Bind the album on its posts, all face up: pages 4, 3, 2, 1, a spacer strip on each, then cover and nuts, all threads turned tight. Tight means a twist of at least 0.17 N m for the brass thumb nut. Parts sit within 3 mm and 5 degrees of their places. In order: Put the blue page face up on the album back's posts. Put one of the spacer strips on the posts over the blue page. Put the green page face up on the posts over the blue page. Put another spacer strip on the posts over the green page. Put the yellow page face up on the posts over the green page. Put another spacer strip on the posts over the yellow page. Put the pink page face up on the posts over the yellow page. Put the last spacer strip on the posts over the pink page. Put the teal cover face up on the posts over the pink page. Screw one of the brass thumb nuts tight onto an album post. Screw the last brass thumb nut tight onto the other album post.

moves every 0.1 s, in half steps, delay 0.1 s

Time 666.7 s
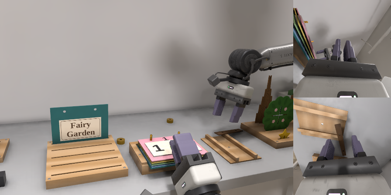C517 R564572437477597489435493576050e654511448 L520560374472443577519418446013e556597261

hold
hold
hold
R511520505501500491486
R521540508500502483500
R518546506500502483500
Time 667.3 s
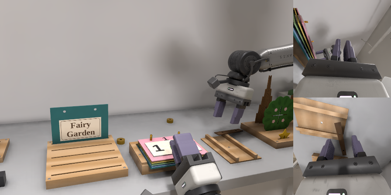C517 R566576438483598489435497576048e653512448 L520560374472443577519418446013e556597261

R509540504
R505534503501500496500
R503530502
R500518500
L500500500
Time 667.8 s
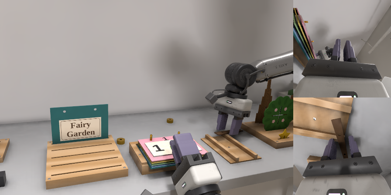C517 R567584439487599489436500576036e651515449 L520560374472443577519418446013e556597261

hold
hold
R500500500500500500475
hold
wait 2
R500500500
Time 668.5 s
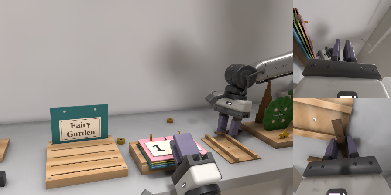C517 R567584438487599489435500576021e651515449 L520560374472443577519418446013e556597261

hold
hold
hold
R498492499500500500493
R498474496
R487456488500504500500
